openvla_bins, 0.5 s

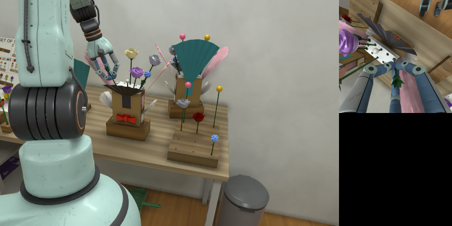R -226 -143 964, 27 83 50, -95 13 29, 1, tips 0 -9 146, 7 4 145, -7 4 145. Base. Camera 570, 7 -88 -47

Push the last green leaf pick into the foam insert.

130 134 131 128 128 128 0 128 127 128 129 129 129 126 129 129 128 128 128
